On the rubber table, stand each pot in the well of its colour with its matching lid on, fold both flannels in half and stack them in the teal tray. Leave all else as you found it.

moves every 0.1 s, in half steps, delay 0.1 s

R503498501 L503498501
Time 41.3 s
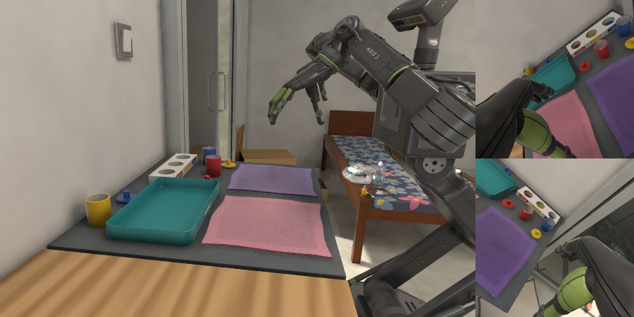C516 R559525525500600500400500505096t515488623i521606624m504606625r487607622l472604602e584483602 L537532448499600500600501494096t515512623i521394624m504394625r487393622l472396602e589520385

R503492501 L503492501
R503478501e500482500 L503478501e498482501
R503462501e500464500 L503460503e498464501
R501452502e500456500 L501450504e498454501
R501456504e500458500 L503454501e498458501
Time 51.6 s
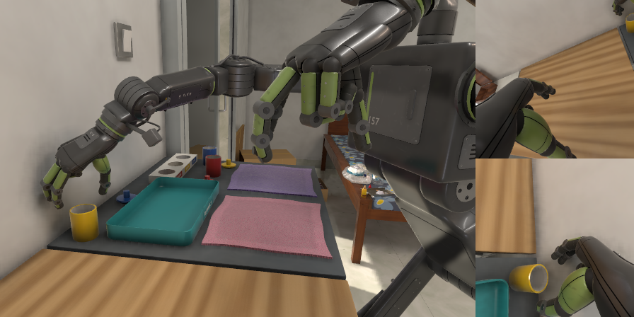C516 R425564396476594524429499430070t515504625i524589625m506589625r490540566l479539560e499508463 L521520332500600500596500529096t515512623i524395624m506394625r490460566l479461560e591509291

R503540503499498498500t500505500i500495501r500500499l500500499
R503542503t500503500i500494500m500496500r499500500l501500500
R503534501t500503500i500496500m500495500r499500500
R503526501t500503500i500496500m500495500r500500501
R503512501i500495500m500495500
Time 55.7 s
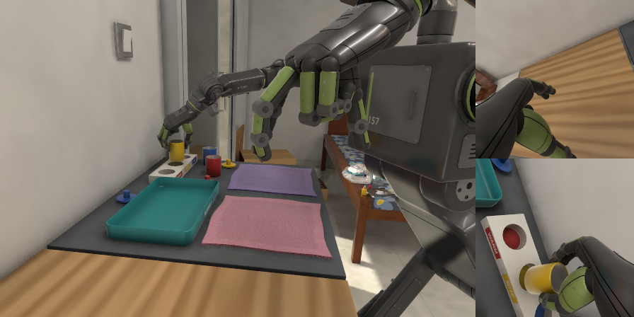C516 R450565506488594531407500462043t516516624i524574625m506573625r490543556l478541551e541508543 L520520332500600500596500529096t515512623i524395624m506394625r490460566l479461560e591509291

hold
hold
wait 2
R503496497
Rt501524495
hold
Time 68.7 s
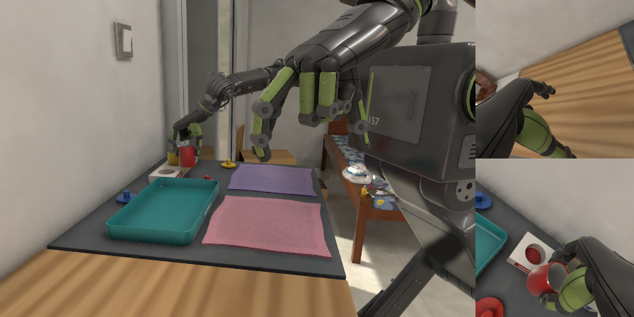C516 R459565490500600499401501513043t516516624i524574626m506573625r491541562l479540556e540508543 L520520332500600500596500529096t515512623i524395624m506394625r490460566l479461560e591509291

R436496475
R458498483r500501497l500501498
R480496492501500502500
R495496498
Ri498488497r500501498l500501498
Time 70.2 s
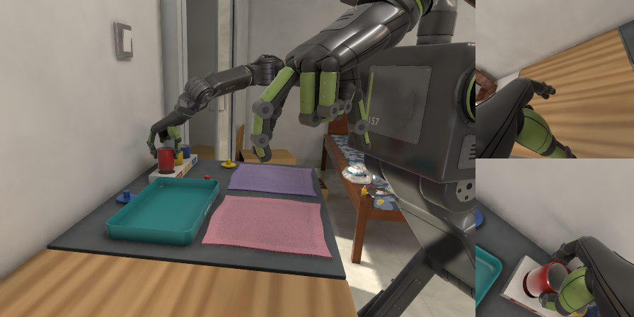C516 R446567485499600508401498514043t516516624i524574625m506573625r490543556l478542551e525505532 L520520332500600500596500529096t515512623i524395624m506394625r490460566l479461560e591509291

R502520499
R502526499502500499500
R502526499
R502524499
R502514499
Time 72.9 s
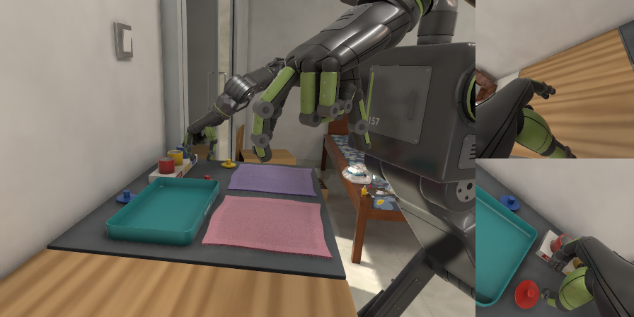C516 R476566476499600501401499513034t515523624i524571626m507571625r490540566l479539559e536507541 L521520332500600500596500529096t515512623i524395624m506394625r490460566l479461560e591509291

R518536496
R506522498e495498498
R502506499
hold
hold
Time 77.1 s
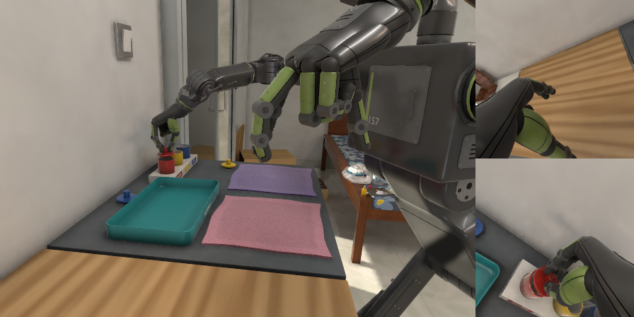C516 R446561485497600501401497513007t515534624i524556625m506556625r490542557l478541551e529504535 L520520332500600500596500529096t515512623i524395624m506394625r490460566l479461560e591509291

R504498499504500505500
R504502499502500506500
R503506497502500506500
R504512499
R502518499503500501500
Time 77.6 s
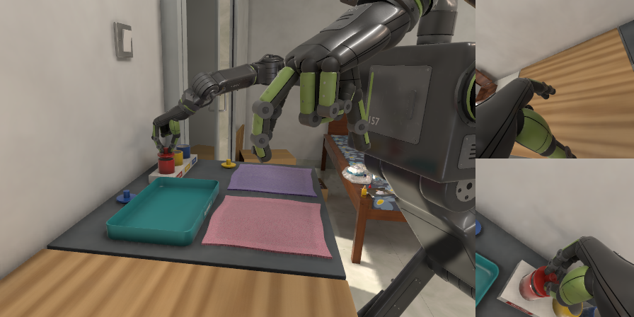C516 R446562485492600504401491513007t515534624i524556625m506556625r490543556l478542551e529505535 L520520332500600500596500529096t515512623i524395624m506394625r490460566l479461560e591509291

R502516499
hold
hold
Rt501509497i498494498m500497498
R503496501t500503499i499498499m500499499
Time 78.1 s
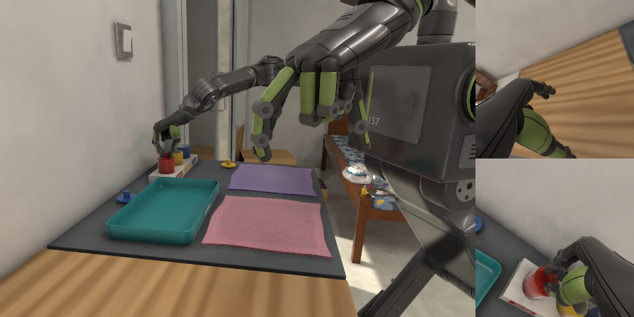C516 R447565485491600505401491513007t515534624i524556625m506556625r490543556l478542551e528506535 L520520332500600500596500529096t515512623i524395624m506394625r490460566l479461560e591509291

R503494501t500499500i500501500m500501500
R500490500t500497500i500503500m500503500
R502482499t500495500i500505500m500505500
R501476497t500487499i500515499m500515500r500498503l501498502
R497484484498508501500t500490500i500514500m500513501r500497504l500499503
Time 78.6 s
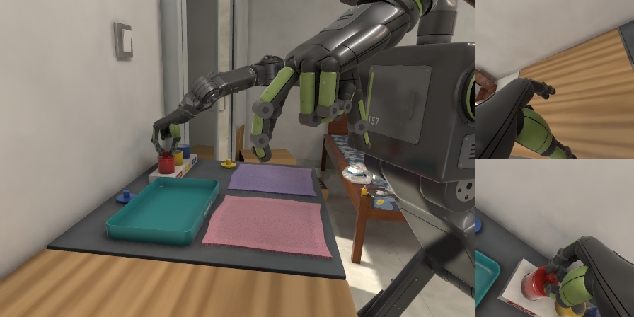C516 R446564485491600505401491513013t514531624i524559626m506559625r490543556l478542551e529505535 L520520332500600500596500529096t515512623i524395624m506394625r490460566l479461560e591509291

R488496466498518501500t500494500i500509500m500509501r500499505l501498506
R480502450497526499500r500499503l500499504
R474504437497534497500t501501500
R473506429497538497500r500500502l500500502
R473506429497538497500r500500502
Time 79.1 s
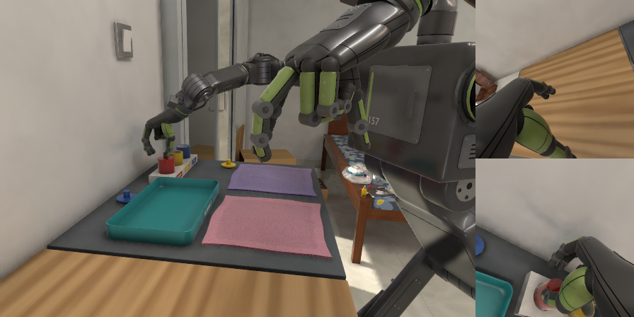C516 R442563473494600503406493535035t515522624i524571625m506571626r490540561l478539557e515504521 L520520332500600500596500529096t515512623i524395624m506394625r490460566l479461560e591509291

R474504431497536497500
R474504431496536499500r500500502l500500502
R474506431496536499500r500500502
R474510433497536497500
R475514435497534497500r500500502
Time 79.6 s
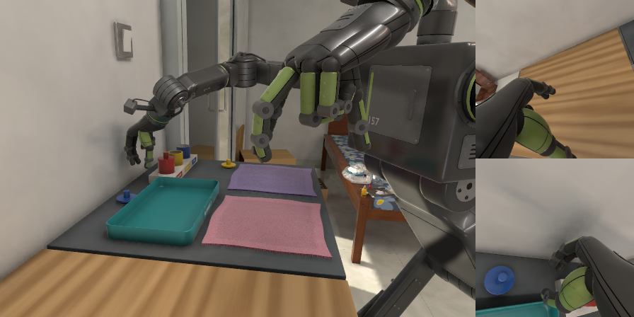C516 R435565456497600501421497562034t515522624i524571625m506571626r490541564l478539559e504505501 L521520332500600500596500529096t515512623i524395624m506394625r490460566l479461560e591509291

R478520442497532499500l501500500
R484524459498524501500
R492524477498514501500
R497514492
hold
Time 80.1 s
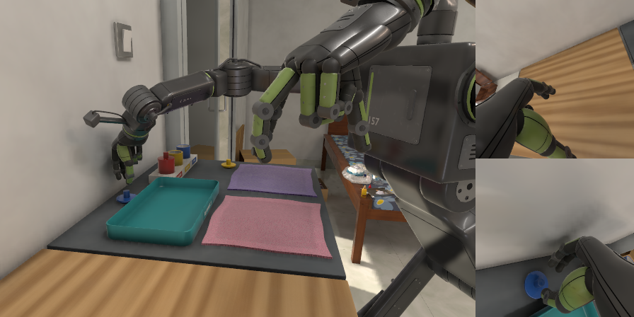C516 R430571442500600499439500579034t515522624i524571625m506571626r490541566l479539560e499510478 L520520332500600500596500529096t515512623i524395624m506394625r490460566l479461560e591509291

R501498504
hold
hold
hold
R503516501499500498500t500501500i499499500m500499500
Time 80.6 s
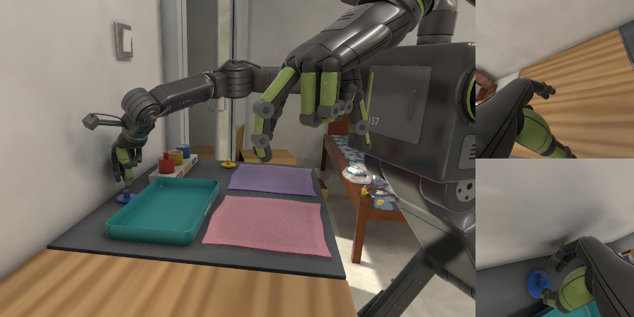C516 R430572442499600499439500580034t515522624i524571625m506571626r490541566l479539560e499510478 L521520332500600500596500529096t515512623i524395624m506394625r490460566l479461560e591509291

R503534503t500506499i499497499m500496499r500500498l500500499
R503540503t500504500i500495500m501495500r500499500l500499500
R503534501m501495500
R503518501t500502501i500497501m500496501r500500501l500500501
R503504501t500503501i500495500m500495500
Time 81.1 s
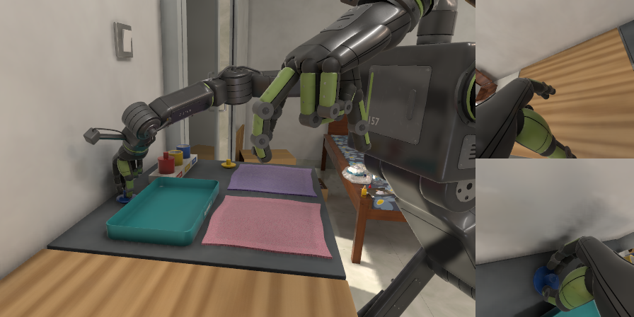C516 R430581442500600499439501580025t515526624i524567625m507566625r490540566l479539559e499514476 L520520332500600500596500529096t515512623i524395624m506394625r490460566l479461560e591509291

Rt500503500i500495500m500494500
Rt500505500i500494500m500494500
Rt500505500i500495500m500494500
Ri500494500m500494500
Rt500505500i500494500m500494500
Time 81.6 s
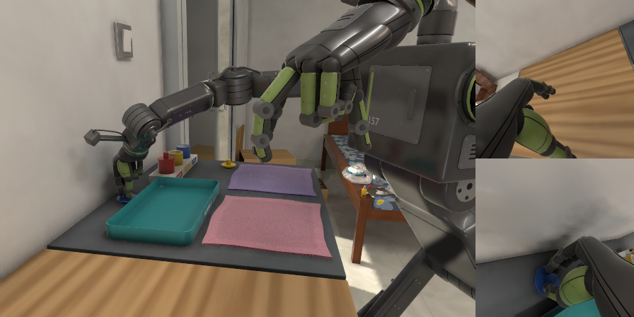C516 R430581442500600499439501580012t515532625i524559626m506558626r490540566l479539560e499515476 L521520332500600500596500529096t515512623i524395624m506394625r490460566l479461560e591509291

R501494502t499500500i500494500m500499499
R503476501t500503500i500497500m500497499
R503450501t500510497i499497498m499495497r500500499l500500499
R501418504t502517495i498495498m499492497r500500497l500500497
R501398504l501500497
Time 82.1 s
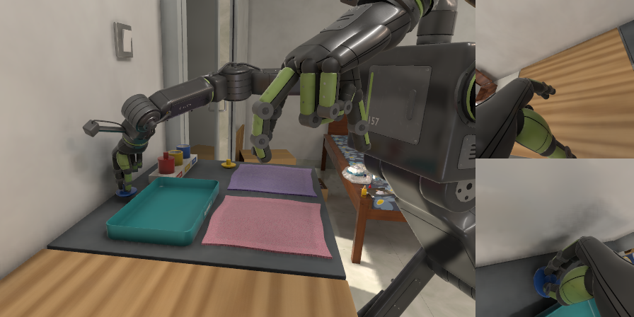C516 R430574442500600499439501580009t515532625i524556626m506556626r490540566l479539559e499512477 L520520332500600500596500529096t515512623i524395624m506394625r490460566l479461560e591509291

R503388503i498493498m500492497r500500497
R506396511t500513496r500500497l501501497
R514428546i499492497
R523464583r500500497
R529490608t500515495m499492496r500500497l500500498
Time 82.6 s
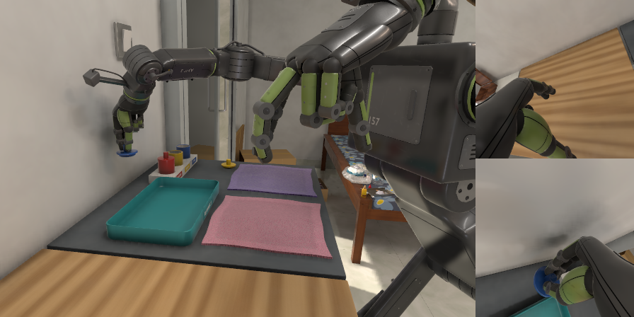C516 R432550448500600499439500579007t516533625i524556626m507556626r491540561l479540555e500499483 L521520332500600500596500529096t515512623i524395624m506394625r490460566l479461560e591509291

R532498610t500514495i498494497l500500498
R533502607r499501497l500500498
R533500607t500514496l500501498
R531500608
R530500606499500498500r500501499
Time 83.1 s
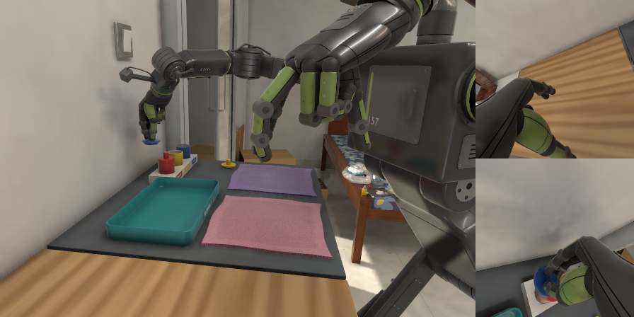C516 R439550477500600499439500579007t516533625i524556625m506556626r490541557l479541552e509499511 L521520332500600500596500529096t515512623i524395624m506394625r490460566l479461560e591509291

R532500605r500501499l500501499
R533498607
R532498603r500501499
R532500605r500501499
R530500606
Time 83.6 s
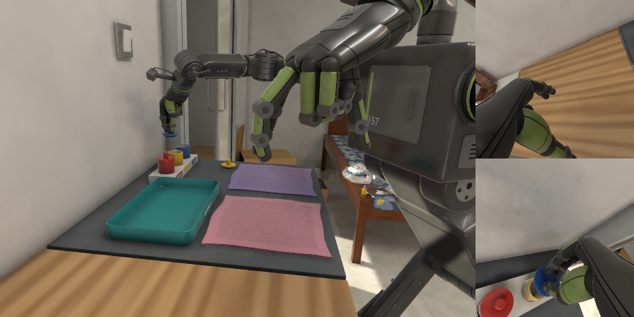C516 R447550506500600499439501579007t516533625i524556625m506556626r490542556l478542551e524502531 L520520332500600500596500529096t515512623i524395624m506394625r490460566l479461560e591509291

R530504600
R524528576
R517554549
R508556523
R504542505
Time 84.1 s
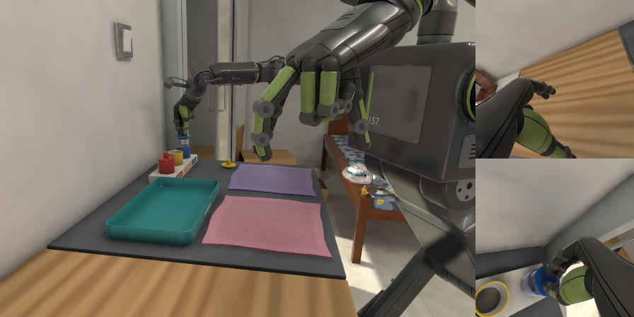C516 R453558526501600499439501579007t516533625i524556625m506556626r490543556l478542551e537506541 L521520333500600500596500529096t515512623i524395624m506394625r490460566l479461560e591509291

R502520499t499514496
R504504499
hold
hold
hold
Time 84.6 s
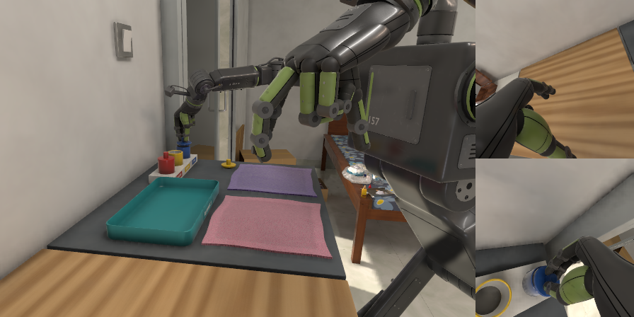C516 R453563526500600499439501579007t515533625i524556625m506556626r490543556l478542551e538507541 L520520332500600500596500529096t515512623i524395624m506394625r490460566l479461560e591509291

hold
R501496497
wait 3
R501496497503500501500
R499498498504500505500
R499502498504500505500
R499504498504500505500
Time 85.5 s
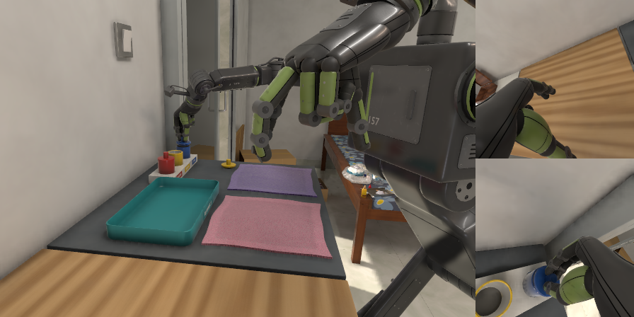C516 R452562526499600500439499579007t515533625i524556625m506556626r490543556l478542551e538507541 L520520332500600500596500529096t515512623i524395624m506394625r490460566l479461560e591509291

R501510497
R504516499
R502510499
R502502499
hold
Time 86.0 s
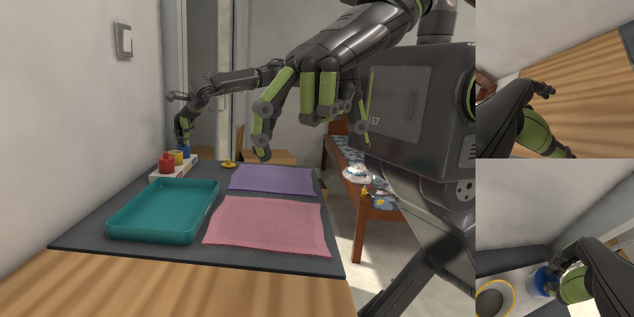C516 R452565526497600502439496579007t515533625i524556625m506556626r490543556l478542551e537508541 L520520332500600500596500529096t515512623i524395624m506394625r490460566l479461560e591509291

Rt499515495
Rt500512496i499495498m500494497
R502498499t500504499i500498499m500498499
R502496499t500499500i500501500m500501500
R502494499t500496500i500503500m500503500
R502490499t500495500i500505500m500505500
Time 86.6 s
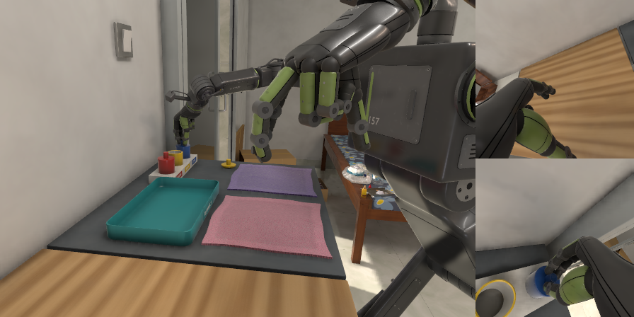C516 R452565526497600502439497579010t515532625i524557625m506557626r490543556l478542551e537508541 L520520332500600500596500529096t515512623i524395624m506394625r490460566l479461560e591509291

R502480499t500486500i500515500m500516499r500500503l501498502e500490500 Le499500498
R506474500t500491500m500514499r500499503l500499503
R520474497i499509500m500509499r500498507l501498506
R540478493r500499505l500499504
R566480488499500498500t500501500
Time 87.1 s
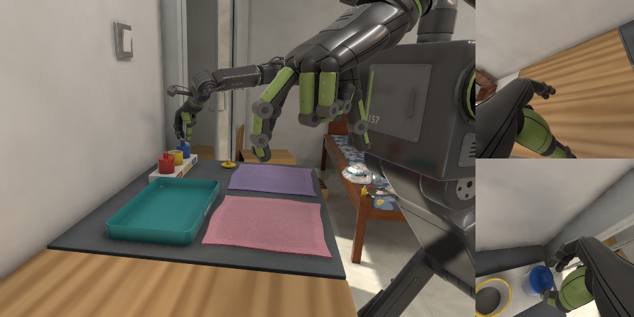C516 R454561526497600502439496579035t515521625i524572625m506572625r490541561l479540555e539507542 L520520332500600500596500529096t515512623i524395624m506394625r490460566l479461560e591509291

R588486486m500499500r500500502l500500502
R598494485497500497500r500500502
R600500482e565518524
R598510483r500500502l500500502e566520519
R592524485499500496500e562522513
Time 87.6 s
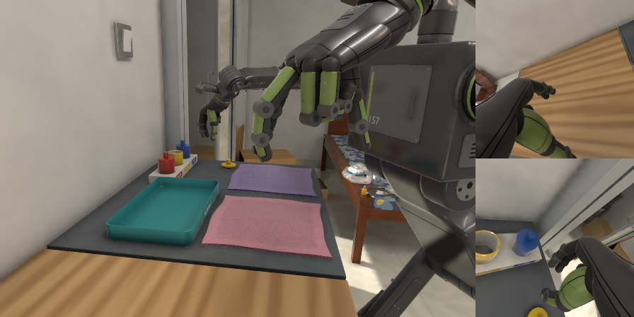C516 R478559522498600501439498579034t515522625i523572625m506571625r490541564l478540558e554509549 L521520332500600500596500529096t515512623i524395624m506394625r490460566l479461560e591509291

R574542487
R554554490r500499501
R532552493
R511536496497500499500l501499500
R502520499
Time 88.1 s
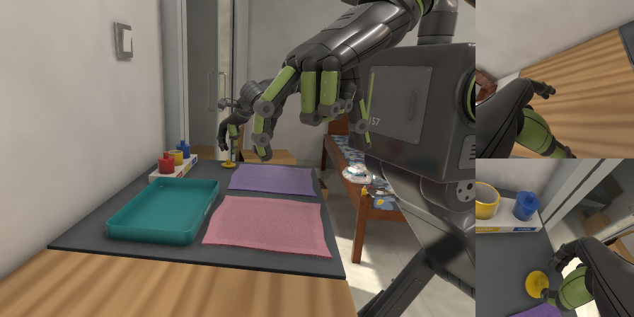C516 R493571520499600500439499579034t515522625i523572625m506571625r490540566l478540560e565512551 L521519332500600500596501529096t515512623i524395624m506394625r490460566l479461560e591509291

hold
R502498499
hold
R502500499t500502499
R500514500t500507499i500497500m500498500r500500499
R501530502t500506500i500495500m500496500r500501500
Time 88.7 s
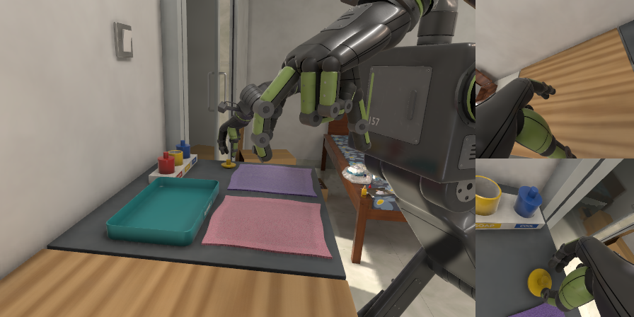C516 R493573520500600499439500580033t515523624i523571625m506571625r490540566l479539560e565512551 L521520332500600500596500529096t515512623i524395624m506394625r490460566l479461560e591509291

R501534502m500495500
R500528500t500503500i500495500m500495500
R502516499503502501500t500504500i500495500m500495500
Rt500504500i500495500m500495500
R502498499500500500500t499504500i500495500m500495500
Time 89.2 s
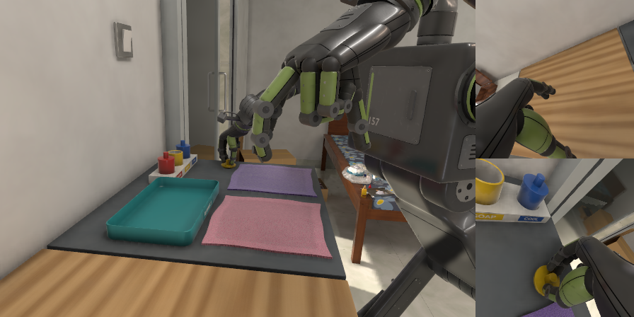C516 R493580520499600500440500580018t516530624i523564625m506564625r490541566l479539560e563512551 L521520332500600500596500529096t515512623i524395624m506394625r490460566l479461560e591509291

Rt499504500i500495500m500495500
Rt500505500i500495500m500495500
Rt500505500i500494500m500495500
Rt500502499i500499499m500499499
R502494499t501508497i499496498m500497498r500500499l500501499
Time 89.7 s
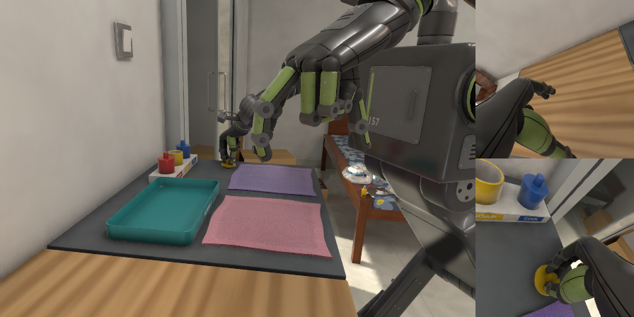C516 R493580520500600500440500580009t515534625i524558626m506558626r490541566l479539560e563512551 L521520332500600500596500529096t515512623i524395624m506394625r490460566l479461560e591509291

R501478497t502515494i499494497m500495496r500500497l500500497
R497458497t502518493i498492497m500493496l501500497
R485436494t502517494m500493497r500500497l501500497
R469422490i498491497r500500497l501501497
R447426482t501515495
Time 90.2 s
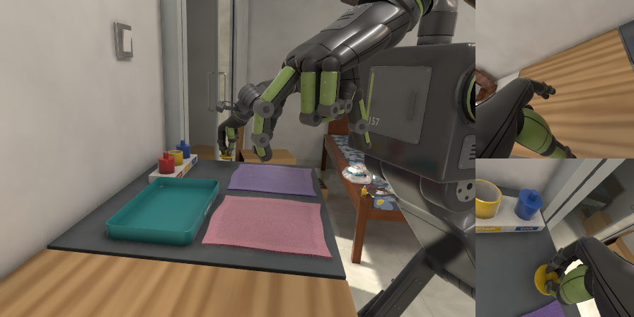C516 R491570519499600500440500580007t515536624i523559625m506559625r490541563l479539556e564512551 L521519332500600500596501529096t515512623i524395624m506394625r490460566l479461560e591509291

R428442476m499492497r500500497l500500498
R415464475r499500497l500500498
R410480472
R409492470r500501497l500501498e417476461 Le499500498
R412496471e421476455
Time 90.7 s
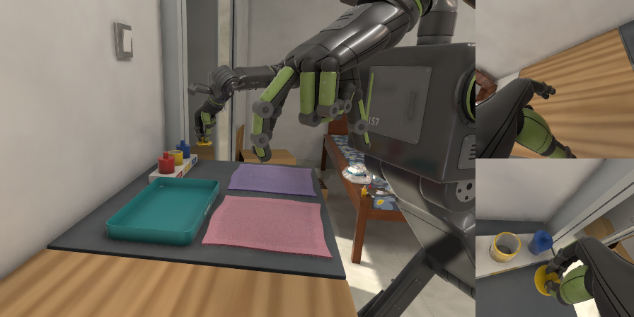C516 R467559512500600500440500580007t515536624i524558625m506558625r490541558l479540553e541507543 L520520332500600500596500529096t515512623i524395624m506394625r490460566l479461560e591509291

R417498474e429480455 Le503492497
R426502477
R445502483m500493497r499501499l500501499
R466506488
R485504494
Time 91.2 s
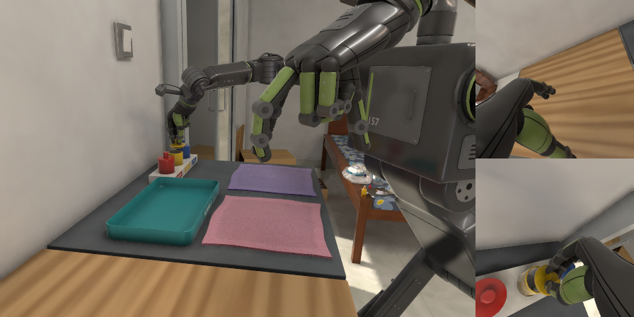C516 R450560507500600500440500580007t515536624i524558625m506558625r490542557l479541551e528504534 L520520332500600500596500529096t515512623i524395624m506394625r490460566l479461560e591508291

hold
hold
hold
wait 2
R503498501
hold
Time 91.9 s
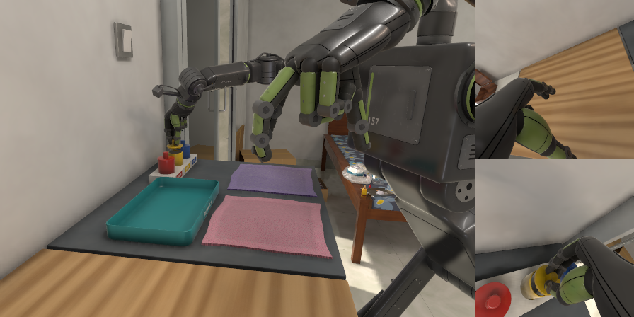C516 R449561506500600500440500580007t515536624i524558625m506558625r490542556l478542551e526504533 L520520332500600500596500529096t515512623i524395624m506394625r490460566l479461560e591509291

hold
hold
R503500497501500504500
R505504496502500506500
R507508495502500506500
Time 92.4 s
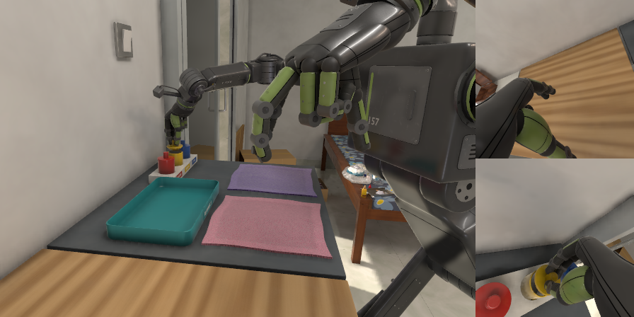C516 R449561506498600500440499580007t515536624i524558625m506558625r490542556l478542551e526504533 L520520332500600500596500529096t515512623i524395624m506394625r490460566l479461560e591509291

R505512496501500504500
R503516497
R501518497501500502500
R502512499
hold
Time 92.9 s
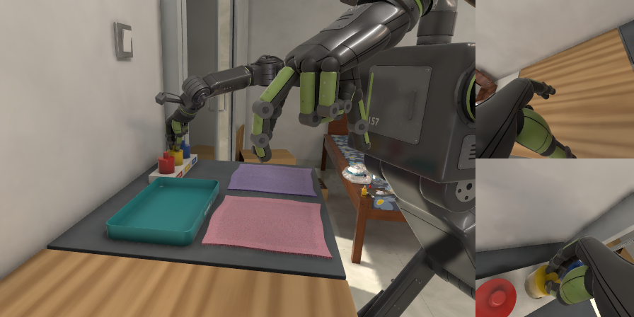C516 R449566505495600501440496580007t515536624i524558625m506558625r490542556l478542551e527505533 L520520332500600500596500529096t515512623i524395624m506394625r490460566l479461560e591509291

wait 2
R503498501t501512497i499494498m500495498r500501500
Rt500504499i500498499m500498499
R502494499t500499500i500501500m500501500r500499500
R502490499t500497500i500503500m500503500r500499500
R502482499t500495500i500505500m500505500
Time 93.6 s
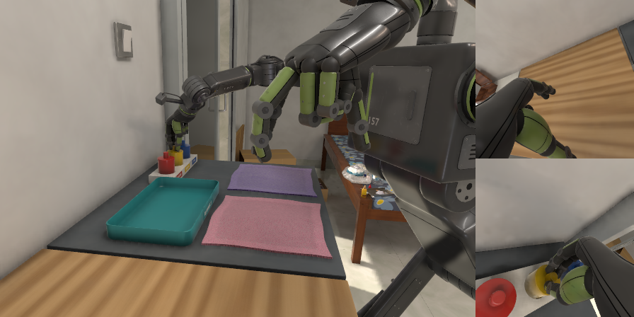C516 R449565505496600501440496580010t515534624i524559625m506559625r490542556l478542551e527506533 L520520332500600500596500529096t515512623i524395624m506394625r490460566l479461560e591509291

R504476501t500499500i500502500m500502500r500499502l500499501
R508476499t500493500i500507500m500507500l501498502
R514480497m500505500r500499506l500498505
R518482496t500485500i500514500m500514500
R518484498t500495500i500504500m500504500
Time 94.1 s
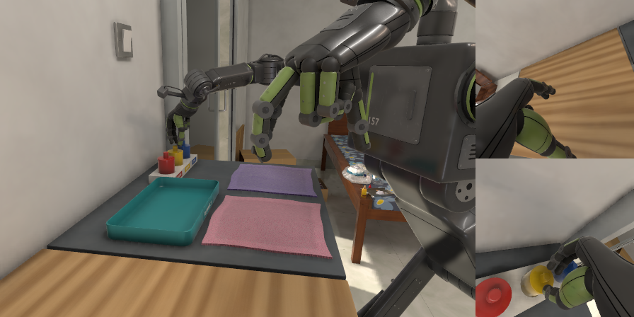C516 R451560505495600501440496580025t515527624i524567625m506567625r490540560l478539554e528505534 L520520332500600500596500529096t515512623i524395624m506394625r490460566l479461560e591509291

R516484499t500488500i500511500m500512500r500500502l501500502
R516484499t500496500i500503500m500503500r500500502
R518484496t500490500i500510500m500510500r500500502l501500502
R518484496t500497500i500503500m500503500r500500502l500500502
R518482498t501491500i500509500m500509500r500500502
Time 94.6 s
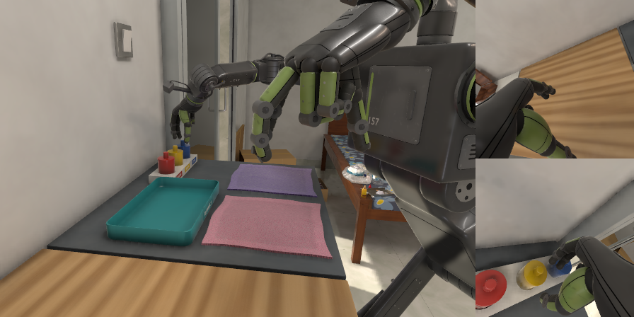C516 R455557505495600502440496580051t514514624i524580626m506580625r490540564l479539558e530504536 L520520332500600500596500529096t515512623i524395624m506394625r490460566l479461560e591509291

R518482498t501496500i500504500m500504500l500500502
R518484496t500492500i500508500m500508500
R514486497t500495500
R510490499
hold
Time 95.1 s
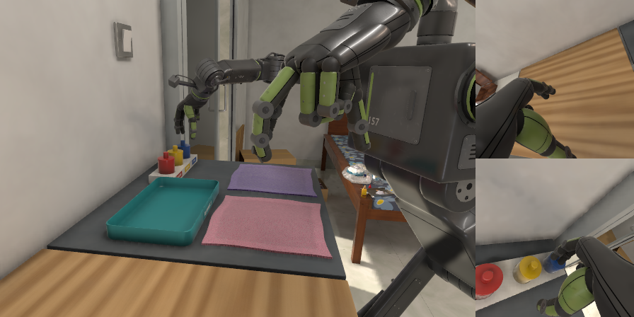C516 R459553504495600501440496580068t515505625i524589626m506589625r490540566l478539560e532504538 L520520332500600500596500529096t515512623i524395624m506394625r490460566l479461560e591509291

hold
hold
B498499496
B494497485
B487494469
B480492453
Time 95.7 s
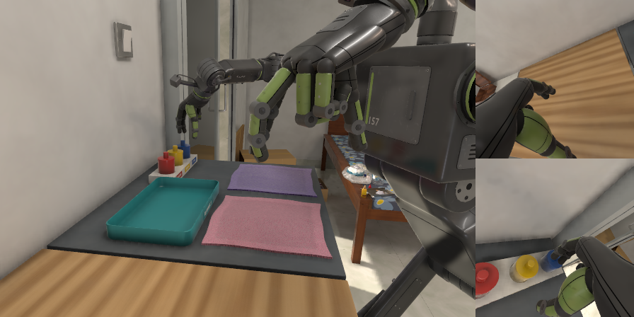C516 R461553507496600502441496581070t515505625i524589626m506589625r490540566l479539560e535504540 L519520334500600500596500527096t515512623i524395624m506394625r490460566l479461560e590509292

B475490441
B472489433
B471488431
B471489433
B474490439
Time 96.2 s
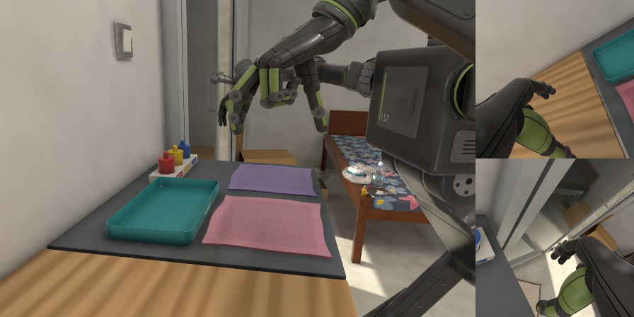C516 R495553545496600502460496592070t515505625i524589626m506589625r490540566l479539560e574504560 L514519363499600500600501506096t515512623i524395624m506394625r490460566l479461560e573508306

B479492449
B485494462
B492496479
hold
hold
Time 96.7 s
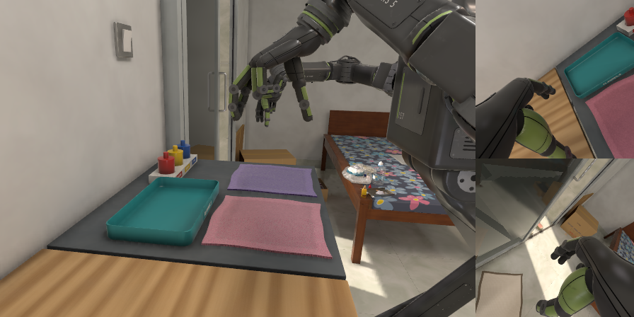C516 R526553568496600503476496597070t515505625i524589626m506589625r490540566l479539560e606504570 L515519386499600500599501489096t515512623i524395624m506394625r490460566l479461560e563509320

hold
hold
hold
hold
hold
